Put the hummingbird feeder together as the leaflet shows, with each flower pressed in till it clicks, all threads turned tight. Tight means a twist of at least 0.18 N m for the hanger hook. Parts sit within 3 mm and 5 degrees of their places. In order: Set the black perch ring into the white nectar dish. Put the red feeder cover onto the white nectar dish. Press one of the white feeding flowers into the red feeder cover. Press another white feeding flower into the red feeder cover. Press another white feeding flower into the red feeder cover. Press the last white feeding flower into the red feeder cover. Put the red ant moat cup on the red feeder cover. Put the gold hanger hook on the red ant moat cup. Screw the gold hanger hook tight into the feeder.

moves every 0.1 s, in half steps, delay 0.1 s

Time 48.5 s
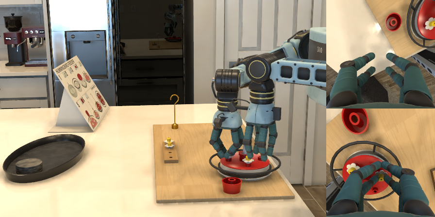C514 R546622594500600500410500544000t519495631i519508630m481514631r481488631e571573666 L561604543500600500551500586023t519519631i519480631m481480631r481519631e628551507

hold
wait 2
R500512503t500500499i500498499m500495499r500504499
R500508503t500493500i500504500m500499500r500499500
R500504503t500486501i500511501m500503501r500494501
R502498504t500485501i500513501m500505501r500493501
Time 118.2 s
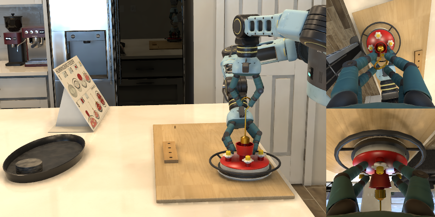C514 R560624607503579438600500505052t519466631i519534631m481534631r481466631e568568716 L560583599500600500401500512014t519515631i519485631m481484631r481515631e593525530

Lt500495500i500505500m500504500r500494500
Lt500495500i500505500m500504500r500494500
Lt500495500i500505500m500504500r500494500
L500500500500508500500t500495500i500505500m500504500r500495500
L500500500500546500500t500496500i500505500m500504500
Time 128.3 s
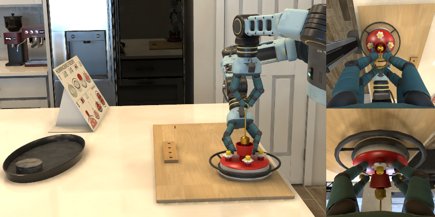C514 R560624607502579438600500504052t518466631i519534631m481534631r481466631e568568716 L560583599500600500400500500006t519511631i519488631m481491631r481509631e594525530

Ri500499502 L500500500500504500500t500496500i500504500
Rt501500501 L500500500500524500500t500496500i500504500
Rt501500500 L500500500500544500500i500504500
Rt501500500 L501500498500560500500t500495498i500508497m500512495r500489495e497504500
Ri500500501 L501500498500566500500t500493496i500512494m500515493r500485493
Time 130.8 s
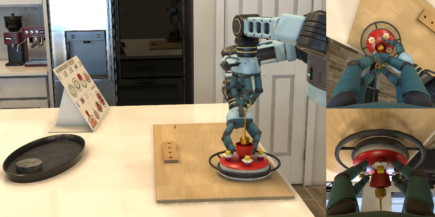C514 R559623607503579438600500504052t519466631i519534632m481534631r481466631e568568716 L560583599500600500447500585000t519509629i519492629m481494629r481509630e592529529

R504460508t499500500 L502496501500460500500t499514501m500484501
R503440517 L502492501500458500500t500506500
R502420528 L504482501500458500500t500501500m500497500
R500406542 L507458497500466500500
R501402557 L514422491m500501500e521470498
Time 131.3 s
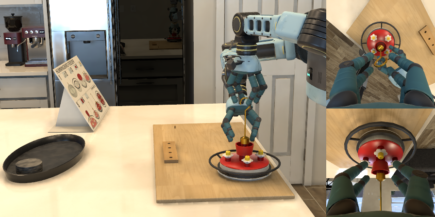C514 R559611611502579438600500504052t518466631i519534632m481534631r481466631e568563719 L560581598500600500424500565030t518524631i519478631m481476631r481522631e593527529

R500408562 L531412471
R501418560 L558430443
R502436546 L576460422
R501454530e514480525 L583480412
R501474516e509484514 L572490421
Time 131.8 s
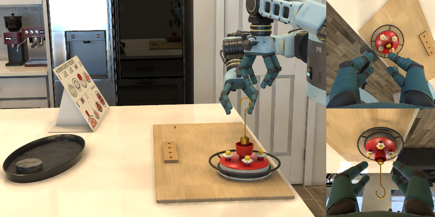C514 R559593623502579438600500504052t518466631i519534632m481534631r481466631e573555730 L569567589499600501420499560029t518523631i519478631m481476631r481523631e603525523

R501488508 L554494442
R501496506 L533496467
L517498487
L507500497498500499500
hold
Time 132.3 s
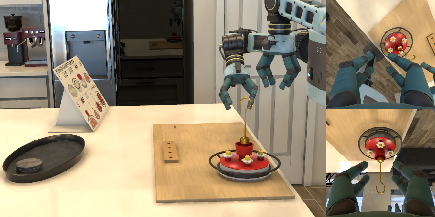C514 R559591624503579438600500504052t518466631i519534632m481534631r481466631e575553732 L578565578500600501420499560029t518523631i519478631m481476631r481523631e614532514

hold
hold
hold
hold
L503498502
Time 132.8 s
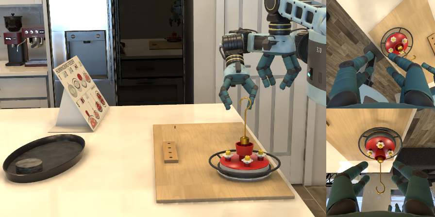C514 R559591624503579438600500504052t518466631i519534632m481534631r481466631e575553732 L578566578500600501420500560029t518523631i519478631m481476631r481523631e614532514

hold
hold
L504500501
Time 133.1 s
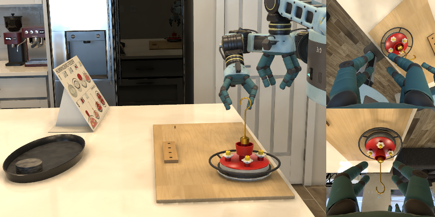C514 R559591624503579438600500504052t518466631i519534632m481534631r481466631e575553732 L578565578500600500420500560029t518523631i519478631m481476631r481523631e614532514

done
